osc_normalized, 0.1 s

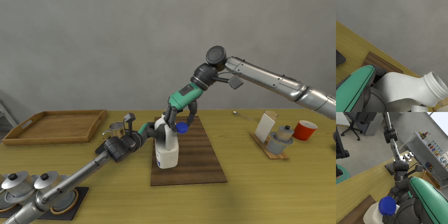R 499 -42 438, 3 0 -100, -34 94 -1, 32, tips 15 22 124, 24 71 126, 6 67 125, -10 43 56, -22 42 51. L 592 9 338, 28 -92 -29, -93 -33 14, 61, tips 6 -5 123, 21 -80 126, 3 -83 126, -12 -87 122, -27 -89 108. Base. Head 0 24. Camera 158 0 703, 85 0 -53, 0 -100 0

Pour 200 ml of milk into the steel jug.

[0.000, 0.000, 0.000, 0.000, 0.000, 0.000, 0.66, 0.000, 0.000, 0.000, 0.000, 0.000, 0.000, 0.000, 0.000, 0.000, 0.000, 0.000, 0.000, 0.000, 0.000, 0.000, 0.000, 0.000, 0.000, 0.000, 0.000, 0.000, 0.03, 0.000, 0.000, 0.000, 0.000, 0.000, 0.000, 0.000, 0.000, 0.000, 0.000, 0.000, 0.000, 0.000, 0.000, 0.000, 0.000, 0.000, 0.000, 0.000, 0.000]
